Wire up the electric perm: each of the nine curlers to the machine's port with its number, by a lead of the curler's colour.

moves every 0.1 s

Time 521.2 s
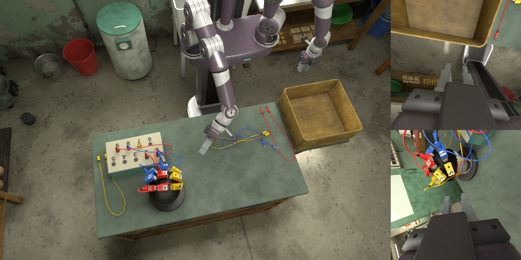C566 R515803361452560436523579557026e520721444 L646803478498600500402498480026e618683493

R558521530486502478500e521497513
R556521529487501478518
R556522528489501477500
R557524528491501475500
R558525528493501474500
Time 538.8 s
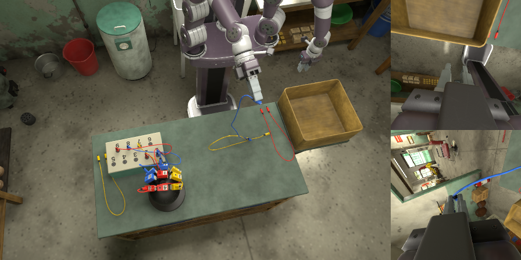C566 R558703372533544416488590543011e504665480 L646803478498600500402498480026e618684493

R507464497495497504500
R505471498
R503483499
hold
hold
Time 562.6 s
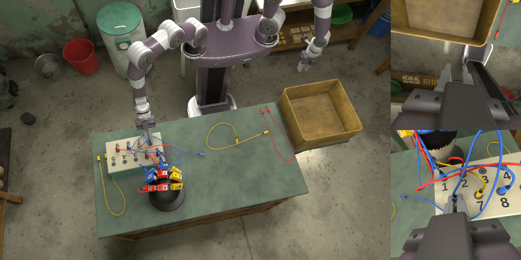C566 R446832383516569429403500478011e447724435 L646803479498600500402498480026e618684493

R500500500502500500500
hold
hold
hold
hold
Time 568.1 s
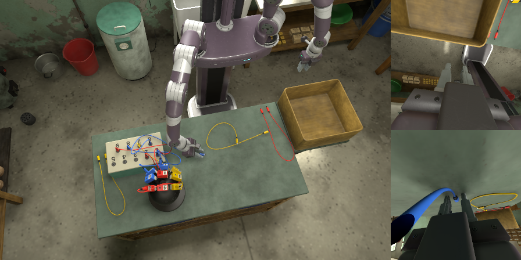C566 R513861378562579495509500600027e483752410 L646803478498600500402498480026e618684493

hold
hold
hold
hold
R500499501500500500474
hold
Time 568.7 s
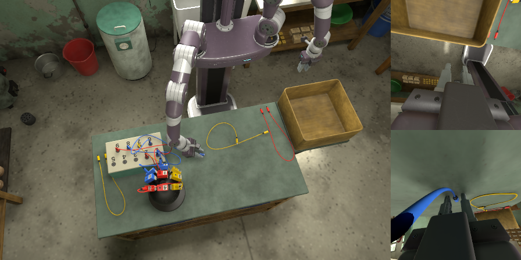C566 R513861378561579495509500600012e483752410 L646803478498600500402498480026e618684493

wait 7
R500500501
hold
hold
R497489503
R494476504499500500500
R489465505496499501500
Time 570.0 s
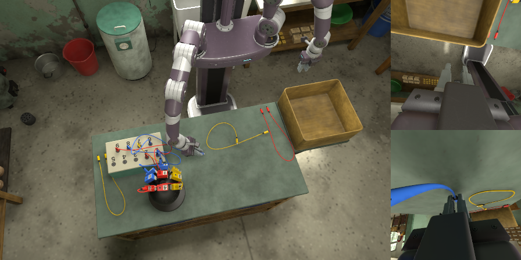C566 R512856378561579494509501600011e482747410 L646803478498600500402498480026e618684493

R483459507492498503500
R474453508487497505500
R467449507483496506500
R461448505481496508500
R458450501480496509500
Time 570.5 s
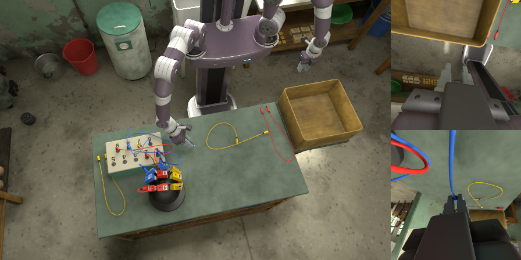C566 R497832381554580475503527596011e474720420 L646803478498600500402498480026e618684493

R455453497480495511500
R453456493480495512500
R451458489479496514500
R450461484479497516500
R451464480481497517500
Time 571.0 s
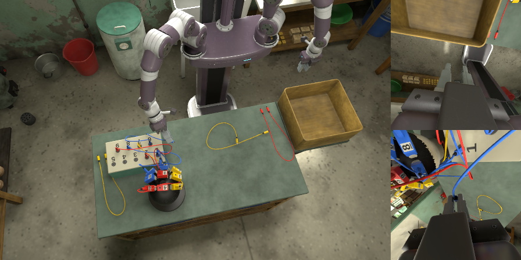C566 R471809376538577448486560579011e467703435 L646803478498600500402498480026e618684493

R451466475481497519500
R452471468481498520500
R454475462482498521500
R457481456483499523500
R464488451484500524500
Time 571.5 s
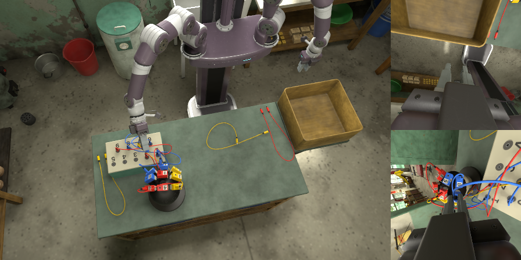C566 R446794357515565426456572554011e464704438 L646803478498600500402498480026e618684493

R477499452487501521500
R489507457491502518500
R500513467495502511500e506527483
R507514479e504519485
R506509490
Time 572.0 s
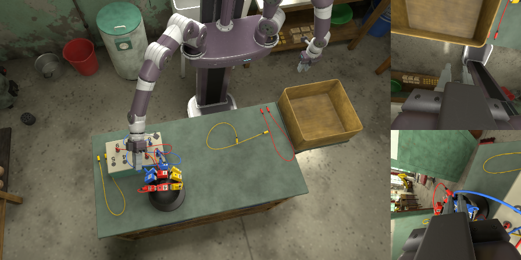C566 R441798336499556417440566545011e467718429 L646803478498600500402498480026e618684493

R503503498499500500500
hold
hold
hold
hold
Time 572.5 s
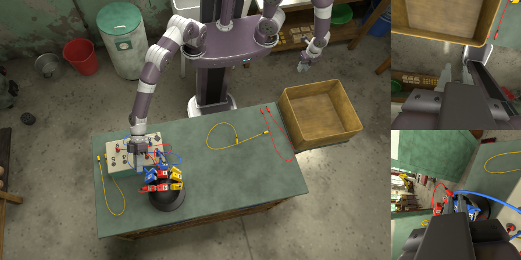C566 R442799336499555417439566545011e467719428 L646803478498600500402498480026e618684493

hold
R501499501
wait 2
R501499501
R502501500
R503503499
R503503499
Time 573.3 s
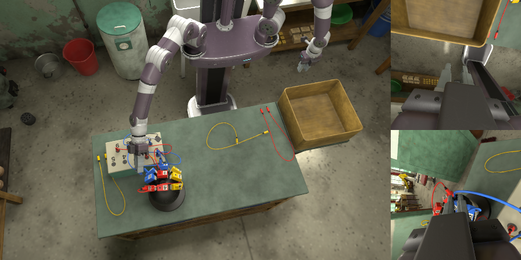C566 R442800335499555417440566545011e467720428 L646803478498600500402498480026e618684493

R502503499
R502503499500500499500
R503503498
R503503499
R503503499
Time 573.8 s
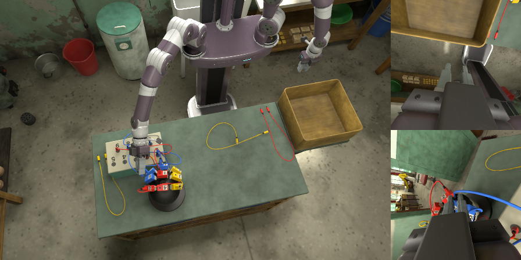C566 R444803334499556417440566545011e468722426 L646803478498600500402498480026e618684493

R504502500
R504502500
R504503500
R503503500
R503502500
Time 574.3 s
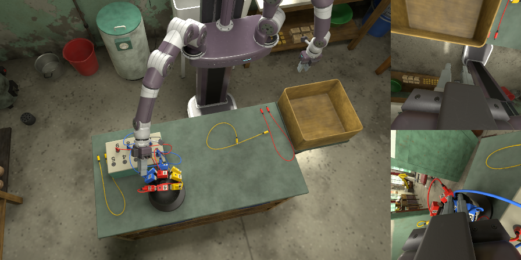C566 R445805333499556417440566545011e469724426 L646803478498600500402498480026e618684493

R503501500
R503501500
R502501501
R503502501
R503503500
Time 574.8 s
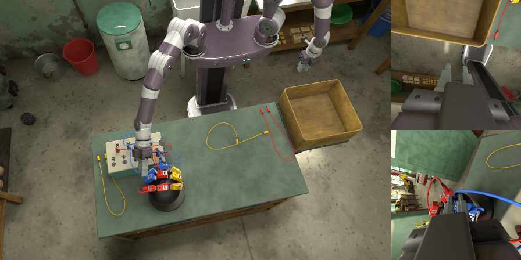C566 R446806333499555417440566545011e469725426 L646803478498600500402498480026e618684493

R504503500
R504503500501499500500
R505504500
R506505499
R506506499
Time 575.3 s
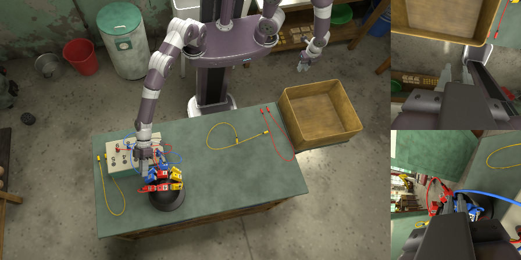C566 R446806333498555416440566545011e470726425 L645803478498600500402498480026e618684493

R507506499
R507507499
R508508498
R509509498
R509509498
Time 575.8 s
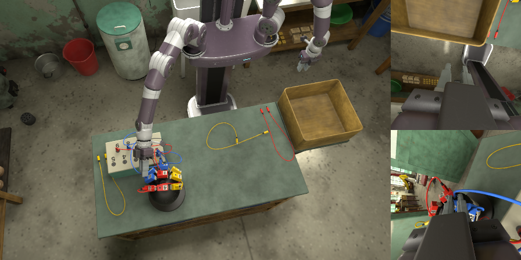C566 R447807332498554416440566545011e470726425 L645802479498600500402498480026e618684493

R510511497
R511512497
R502501499501499500500
hold
hold
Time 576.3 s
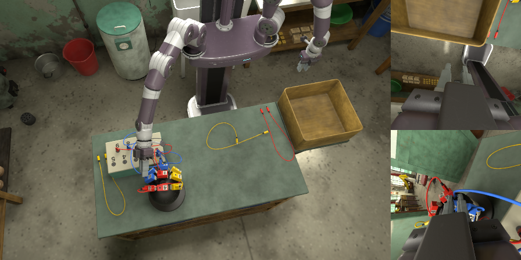C566 R447807332498555416440566545012e470726426 L645803478498600500402498480026e618684493

hold
R504501499500499499500
hold
R505502500501498498500
R506504499502497498500
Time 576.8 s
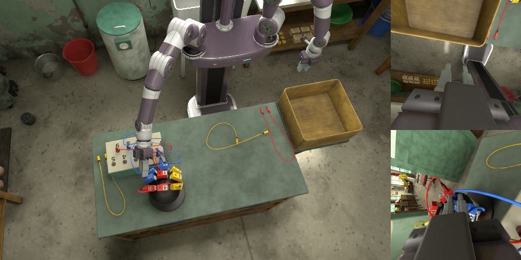C566 R447807332499555417440566545011e470726425 L645803478498600500402498480026e618684493

R508506499503496498500
R509507498504496497500
R509508498504496497500
R509509498503496497500
R509508498502497498500
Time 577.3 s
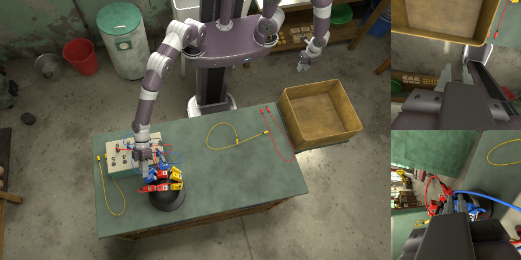C566 R447807332504558419440566545011e468725424 L645803478498600500402498480026e618684493

R510509499
R510509499502498499500
R511509498
R511510498
hold
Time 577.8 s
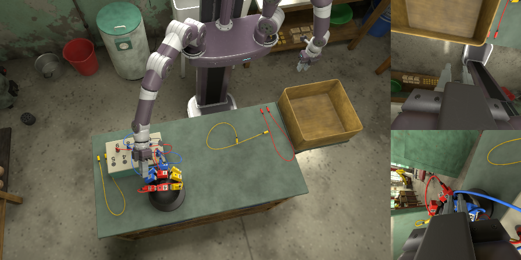C566 R447807332504558419440566545011e468726423 L645802479498600500402498480026e618684493

hold
R505505500502498499515
R501501502
R499498501
R498495503
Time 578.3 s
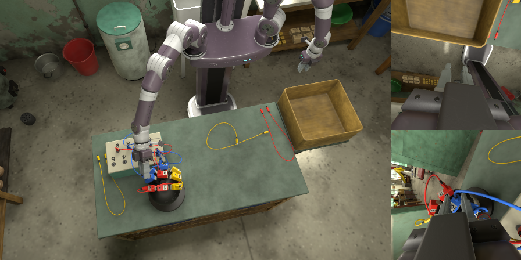C566 R448808331506560420439566545026e467725423 L646803478498600500402498480026e618684493

R498490513500499499500
R498483523
R500476531500499500500
R504473536501497501500
R509472538505488503500
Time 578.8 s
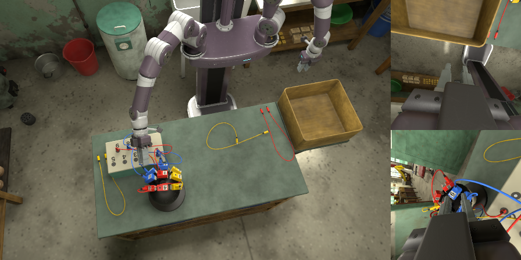C566 R448797346509561421437565543026e467713431 L646803478498600500402498480026e618684493

R513473538508479505500
R516478536510474506500
R519482534510472507500
R522486532511471508500
R525489529511471509500
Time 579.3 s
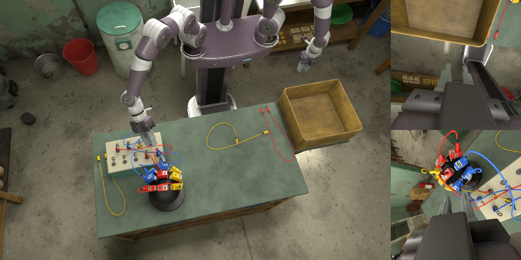C566 R457787363533576443415549516026e467697439 L646803478498600500402498480026e618684493

R527493526511471509500
R528495524511471509500
R528497522511470510500
R529499521510470511500
R530502519509471511500
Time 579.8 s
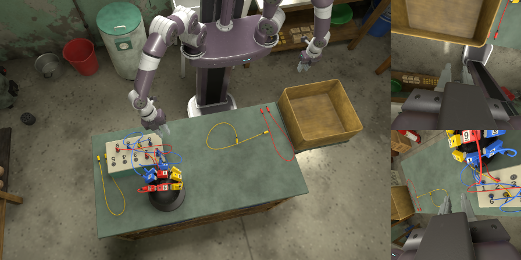C566 R472786375538590479409533476026e474692438 L646803478498600500402498480026e618684493

R531503518509471511500
R532505517508471512500
R532507516507471513500
R532508515506472513500
R532509514505472513500
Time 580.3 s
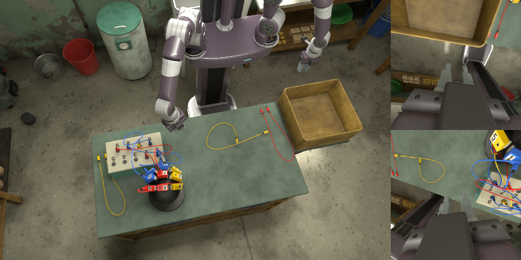C566 R489790384518598507427518434026e488690434 L646803478498600500402498480026e618684493

R533511514504471513500
R532512514504472514518
R532513513502472514500
R532514512501472513500
R532515512500472513500
